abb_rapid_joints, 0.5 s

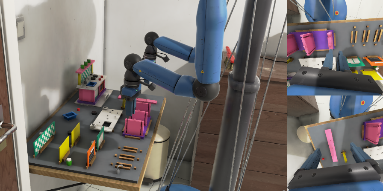R joints 10 -17 119 0 -102 -10, 327 -259 916, 0 0 -100, 0 100 0, 94. L joints -21 -13 114 0 -101 8, 336 118 904, 0 -1 -100, 22 98 -1, 18. Torso joints 801. Base. Camera 76 1354 1536, 15 -90 -40, -98 -20 7
T_ROB_R: MoveAbsJ [10.0,-16.5,119.0,0.0,-102.5,-10.0], vmax, fine, tool0;
T_ROB_R: g_MoveTo 94.0;
T_ROB_L: MoveAbsJ [-20.5,-13.0,113.8,0.4,-100.9,7.8], vmax, fine, tool0;
T_ROB_L: g_MoveTo 18.1;
Set_torso [801.3];
Set_base [0.0,0.0,0.0];

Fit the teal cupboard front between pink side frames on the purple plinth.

T_ROB_L: MoveAbsJ [-14.0,-10.0,110.6,0.2,-100.8,-19.7], vmax, fine, tool0;
Set_base [-0.1,0.0,0.0];
